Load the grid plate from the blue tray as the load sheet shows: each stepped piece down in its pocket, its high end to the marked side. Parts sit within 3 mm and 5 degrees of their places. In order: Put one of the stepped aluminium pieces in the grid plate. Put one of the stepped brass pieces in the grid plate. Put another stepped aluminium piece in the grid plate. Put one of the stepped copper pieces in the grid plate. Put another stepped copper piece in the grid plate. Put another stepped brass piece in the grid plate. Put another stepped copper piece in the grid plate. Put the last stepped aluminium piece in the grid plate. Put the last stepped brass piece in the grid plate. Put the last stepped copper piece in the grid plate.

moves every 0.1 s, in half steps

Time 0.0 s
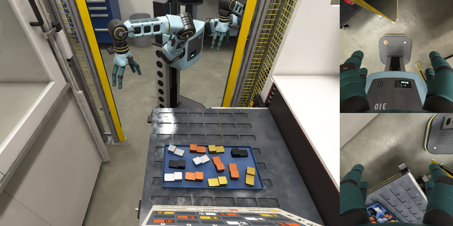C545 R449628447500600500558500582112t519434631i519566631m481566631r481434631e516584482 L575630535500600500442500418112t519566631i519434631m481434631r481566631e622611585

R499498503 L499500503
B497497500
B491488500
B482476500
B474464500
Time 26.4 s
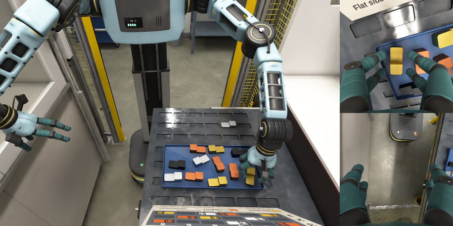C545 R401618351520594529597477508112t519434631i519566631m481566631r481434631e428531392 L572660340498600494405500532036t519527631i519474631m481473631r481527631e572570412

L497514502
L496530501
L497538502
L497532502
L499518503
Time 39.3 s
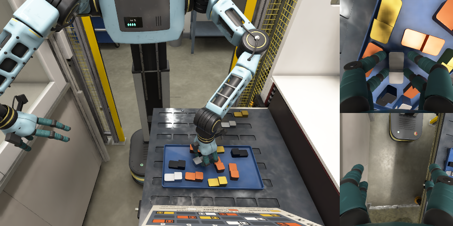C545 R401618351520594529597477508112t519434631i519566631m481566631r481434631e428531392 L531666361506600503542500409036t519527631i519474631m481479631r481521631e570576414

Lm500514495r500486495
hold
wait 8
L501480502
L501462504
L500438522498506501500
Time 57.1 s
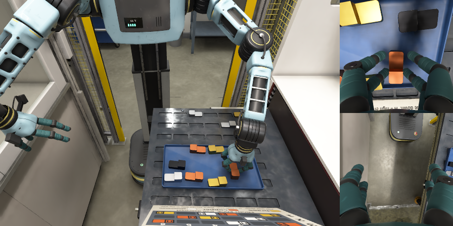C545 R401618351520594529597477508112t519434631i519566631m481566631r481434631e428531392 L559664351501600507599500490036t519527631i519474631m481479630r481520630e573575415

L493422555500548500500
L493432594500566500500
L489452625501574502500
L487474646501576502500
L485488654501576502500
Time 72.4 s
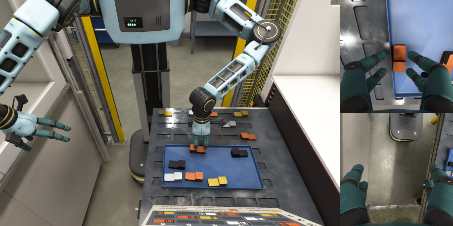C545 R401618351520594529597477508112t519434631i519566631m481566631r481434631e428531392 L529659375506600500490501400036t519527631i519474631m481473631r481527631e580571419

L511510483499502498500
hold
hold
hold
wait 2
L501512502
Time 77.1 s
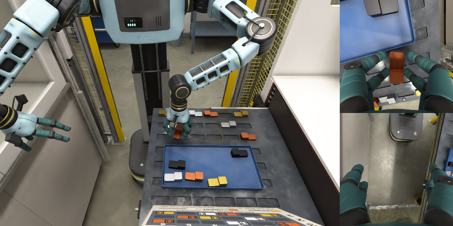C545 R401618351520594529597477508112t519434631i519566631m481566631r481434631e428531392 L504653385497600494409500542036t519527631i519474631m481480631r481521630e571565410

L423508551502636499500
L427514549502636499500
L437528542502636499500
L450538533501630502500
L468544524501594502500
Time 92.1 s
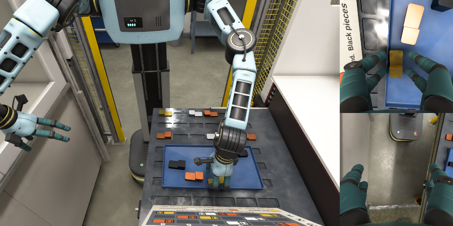C545 R401618351520594529597477508112t519434631i519566631m481566631r481434631e428531392 L537662337493600500495500600036t519527631i519474631m481473631r481527631e556572404

L500526507
L499518517
L498508530
L498500537
L499498539m500501500
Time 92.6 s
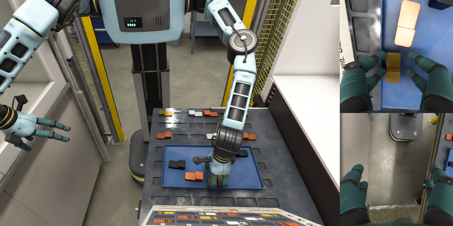C545 R401618351520594529597477508112t519434631i519566631m481566631r481434631e428531392 L537665341494600499495500600036t519527631i519474631m481472631r481527631e558573406

L499500532m500503500
L499500517m500505499
L501502502m500506499
L504504492m500506499
L503504491m500505499
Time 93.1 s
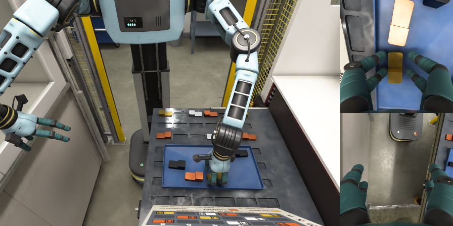C545 R401618351520594529597477508112t519434631i519566631m481566631r481434631e428531392 L537666342494600500495500600036t519527631i519474631m481476631r481527631e561572407

Lm500502499
Lm500498500
Lm500496501
Lm500496501
hold
hold
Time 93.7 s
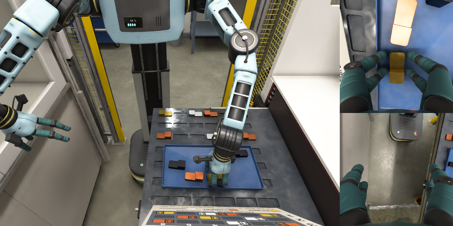C545 R401618351520594529597477508112t519434631i519566631m481566631r481434631e428531392 L537666342493600500495500600036t519527631i519474631m481474631r481527631e559573406

hold
L501496504
hold
hold
L501498504
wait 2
Lm500507501r500493501
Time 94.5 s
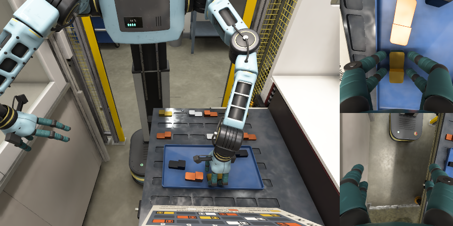C545 R401618351520594529597477508112t519434631i519566631m481566631r481434631e428531392 L538666342494600500495500600036t519527631i519474631m481474631r481527631e560573406

Lm500515496r500485496
Lm500515496r500485496
Lm500514495r500486495
Lm500514495r500486495
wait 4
L499480503
L499460506
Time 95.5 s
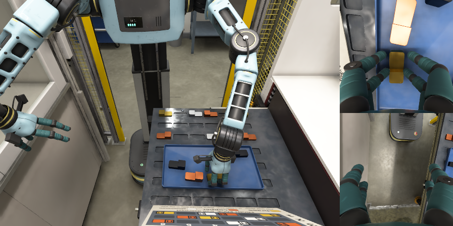C545 R401618351520594529597477508112t519434631i519566631m481566631r481434631e428531392 L538666342493600500495500600036t519527631i519474631m481480630r481521631e560573406

L496436522e545452506
L492424546500502500500e564438517
L488432583500504500500
L483450612
L479472631502504499500
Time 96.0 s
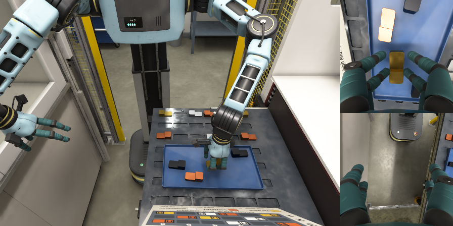C545 R401618351520594529597477508112t519434631i519566631m481566631r481434631e428531392 L536654352494600499496501600036t519527631i519474631m481480630r481521631e574562411

L478486640502504499500
L476494641503506501500
L475496644
L475496644503504501500
L475498644502504499500e535494542
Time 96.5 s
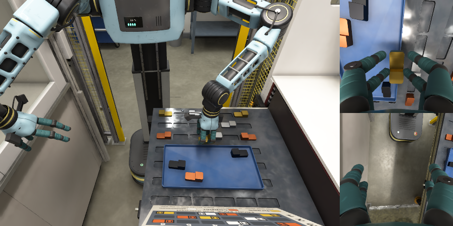C545 R401618351520594529597477508112t519434631i519566631m481566631r481434631e428531392 L532653379494600499499501600036t519527631i519474631m481480630r481521631e586558422

L475500644502504499500
L475504639502506499500
L478518630
L480536611503504501500
L486548579
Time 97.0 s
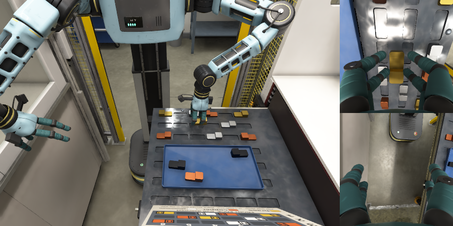C545 R401618351520594529597477508112t519434631i519566631m481566631r481434631e428531392 L528655406495600499502501600036t519527631i519474631m481480630r481521631e591560429

L491552547503502501500
L496538522
hold
hold
hold
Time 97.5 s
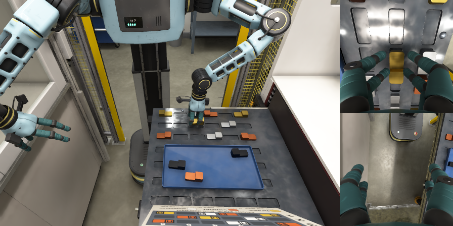C545 R401618351520594529597477508112t519434631i519566631m481566631r481434631e428531392 L527663412494600501503500600036t519527631i519474631m481480630r481521631e590564429

hold
L500510500
L502522499
L499526498e492522498
L498522501e492520498
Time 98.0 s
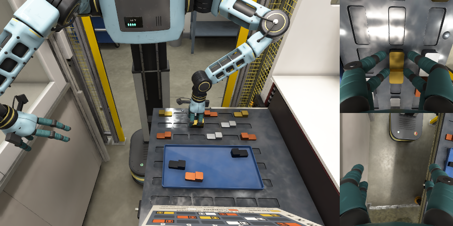C545 R401618351520594529597477508112t519434631i519566631m481566631r481434631e428531392 L527665411494600501503500600036t519527631i519474631m481480630r481521631e589566428

L498516501499500498500e496516501
L501514502e497510499
hold
hold
hold
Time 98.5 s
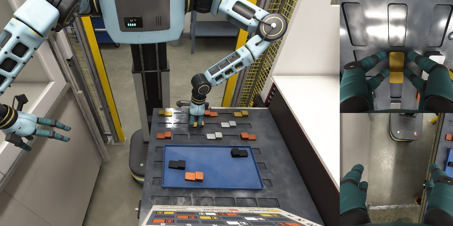C545 R401618351520594529597477508112t519434631i519566631m481566631r481434631e428531392 L527669411495600500503500600036t519527631i519474631m481480630r481521631e589568428

Lm500493500r500507500
Lm500491500r500509500
Lm500491499r500509499
L498500501m500493500r500506500
Lm500499500r500500501
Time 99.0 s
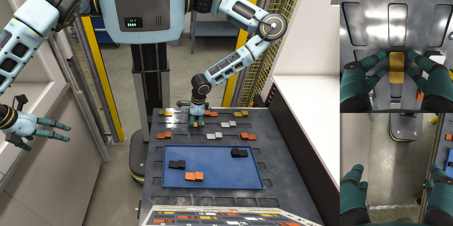C545 R401618351520594529597477508112t519434631i519566631m481566631r481434631e428532392 L527669411495600500503500600036t519527631i519474631m481471630r481530630e589568428

Lm500501501r500498501
L499500503m500502501
Lr500498500
hold
Lm500501500
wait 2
L498480501
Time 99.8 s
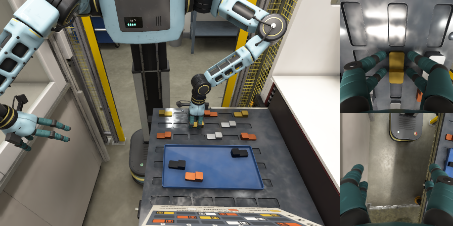C545 R401618351520594529597477508112t519434631i519566631m481566631r481434631e428532392 L527669411495600500503500600036t519527631i519474631m481473631r481527631e588568428

L498460497
L496438476
L493430450
L487442412
L483460384501502502500
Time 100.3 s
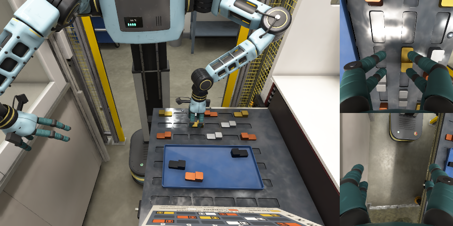C545 R401618351520594529597477508112t519434631i519566631m481566631r481434631e428532392 L526658402495600500503500600036t519527631i519474631m481473631r481527631e590563428

L480478365
L478488359
L477494357
L479498356
L479498356
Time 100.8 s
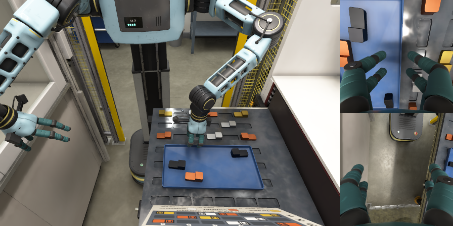C545 R401618351519594529597477508112t519434631i519566631m481566631r481434631e428531392 L521656373494600502504498600036t519527631i519474631m481473631r481527631e579563415

L480500357497500502500
L478502363
L481506374497502502500
L486514399
L489522426
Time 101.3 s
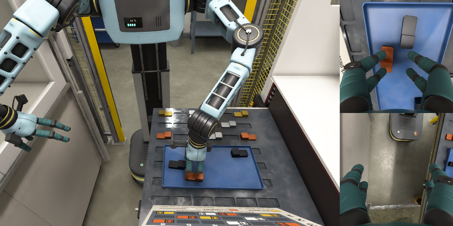C545 R401619351520594529597477508112t519434631i519566631m481566631r481434631e428531392 L517657347493600502505498600036t519527631i519474631m481473631r481527631e561568405

L496518457
L499512481
hold
L501502502
hold
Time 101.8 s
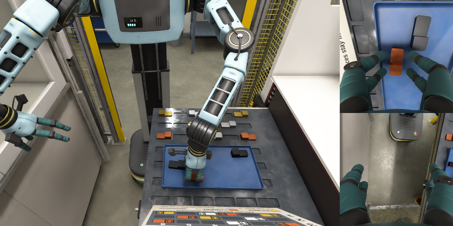C545 R401618351520594529597477508112t519434631i519566631m481566631r481434631e428531392 L517659343493600501505500600036t519527631i519474631m481473631r481527631e554571403

hold
hold
L501516502
L501532502499498498500
L501540502
L501532502
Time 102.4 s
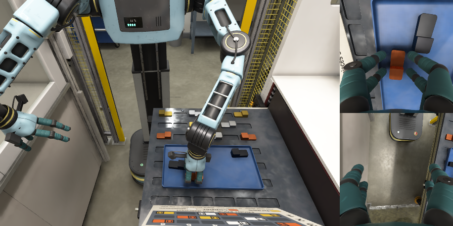C545 R401618351520594529597477508112t519434631i519566631m481566631r481434631e428531392 L517663343493600501504500600036t519527631i519474631m481473631r481527631e552573404

L501520504
hold
hold
hold
Lm500507500r500493500
Lm500511499r500489499
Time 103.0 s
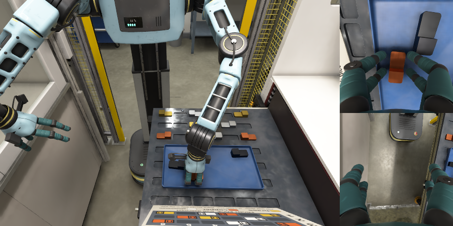C545 R401618351520594529597477508112t519434631i519566631m481566631r481434631e428531392 L517666343494600500504500600036t519526631i519474631m481474631r481526631e551575404

Lm500515496r500485496
Lm500514495r500486495
Lm500514495r500486495
L499498503m500514495r500486495
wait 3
L499480503
L499462506
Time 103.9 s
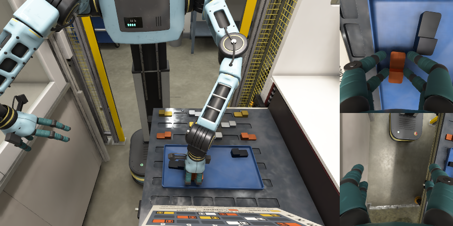C545 R401618351520594529597477508112t519434631i519566631m481566631r481434631e428531392 L517666343493600500504500600036t518526631i519474631m481480630r481521630e551575404

L499438520
L496424544500498500500e563446504
L491434580
L487450610502496499500
L484470631502496499500
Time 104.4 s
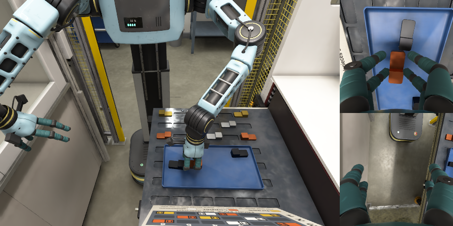C545 R401618351520594529597477508112t519434631i519566631m481566631r481434631e428531392 L516654353494600499503501600036t518527631i519474631m481480630r481521630e564565406

L481484638502496499500
L480492640
L480496640503496501500
L480496643503496501500
L480498643
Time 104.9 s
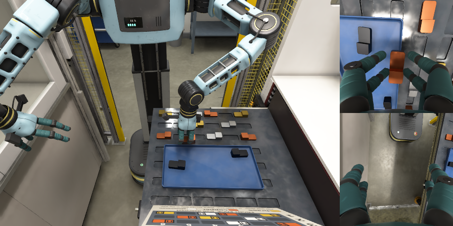C545 R401618351520594529597477508112t519434631i519566631m481566631r481434631e428531392 L512653380494600499500501600036t518527631i519474631m481480630r481521630e575562412

L480500643502496499500
L481506638502496499500e513512516
L482520628502496499500
L484536609502496499500
L488548580
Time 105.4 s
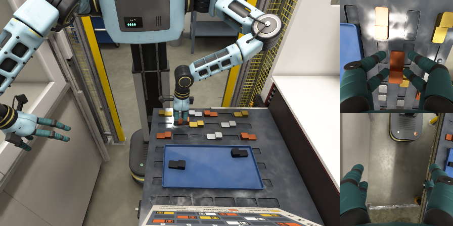C545 R401618351520594529597477508112t519434631i519566631m481566631r481434631e428531392 L508656406495600499498501600036t518527631i519474631m481480630r481521630e579566416

L493552548
L497538521
L498520508
hold
hold
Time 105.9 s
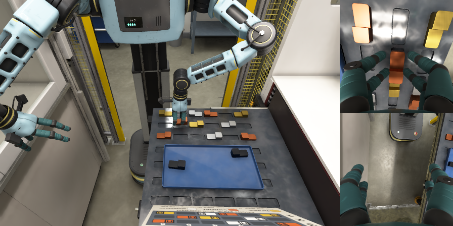C545 R401618351520594529597477508112t519434631i519566631m481566631r481434631e428531392 L508663412495600500497500600036t518527631i519474631m481480630r481521630e577571416

hold
L501508502
L504518502
L501524502
L499522503
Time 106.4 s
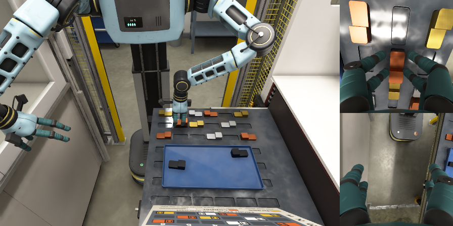C545 R401618351520594529597477508112t519434631i519566631m481566631r481434631e428531392 L508665412495600500497500600036t518527631i519474631m481480630r481521630e576572416

L499518503
L501514502
hold
hold
hold
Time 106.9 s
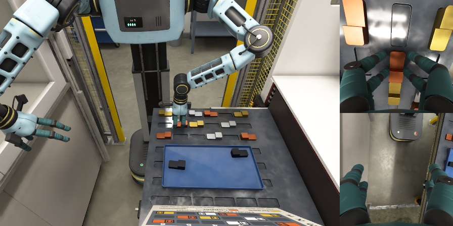C545 R401618351520594529597477508112t519434631i519566631m481566631r481434631e428531392 L508668412495600500497500600036t518527631i519474631m481480630r481521630e576573416

hold
hold
L499500503
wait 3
L501502502m500507498r500493498
Lm500501500r500501500
Lt500502500i500498500m500498500r500502500
Lt500503500i500496500m500497500r500503500
Lt500502500m500497500
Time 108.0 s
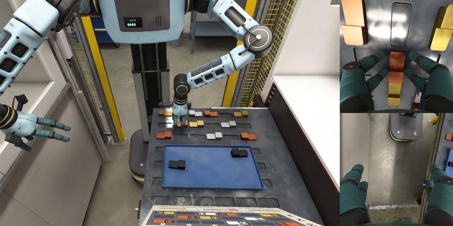C545 R401618351520594529597477508112t519434631i519566631m481566631r481434631e428531392 L508669412495600500497500600041t518529631i519472631m481477631r481523630e575574416

hold
L498498501m500495500r500505500
Lm500495500
L498488501
L499470503r500502500
L500442500
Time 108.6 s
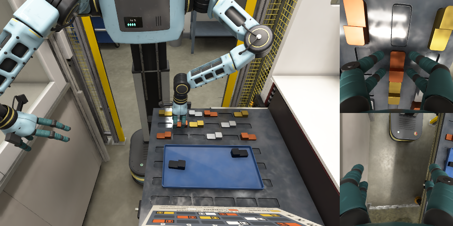C545 R401618351520594529597477508112t519434631i519566631m481566631r481434631e428531392 L508667412495600500497500600042t518529631i519471631m481472631r481528631e576573416

L501412497
L497388485
L495376467
L493390442502500499500
L491422415
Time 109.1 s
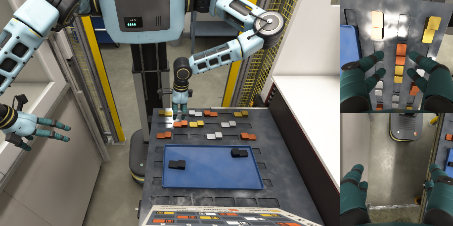C545 R401618351520594529597477508112t519434631i519566631m481566631r481434631e428531392 L507647407495600499497501600042t518529631i519471631m481471631r481529631e580562416

L491454403e477466472
L490478408
L491490432
L494496463
hold
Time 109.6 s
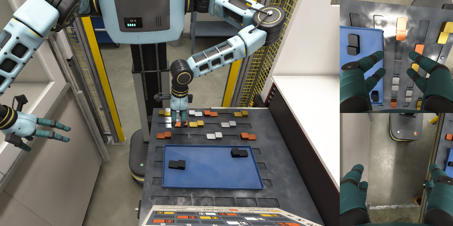C545 R401619351520594529597477508112t519434631i519566631m481566631r481434631e428531392 L506641391495600501497499600042t518529631i519471631m481471631r481529631e576558412

hold
hold
hold
hold
hold
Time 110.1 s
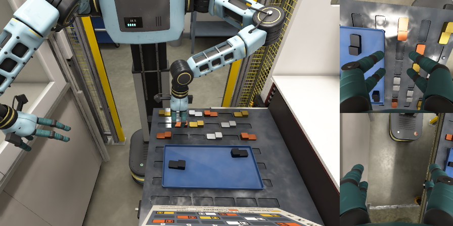C545 R401618351520594529597477508112t519434631i519566631m481566631r481434631e428531392 L506641390495600500497500600042t518529631i519471631m481471631r481529631e576558412

hold
hold
hold
hold
hold
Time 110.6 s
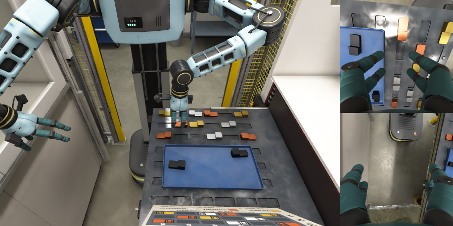C545 R401618351520594529597477508112t519434631i519566631m481566631r481434631e428531392 L506641390495600500497500600042t518529631i519471631m481471631r481529631e576558412

done
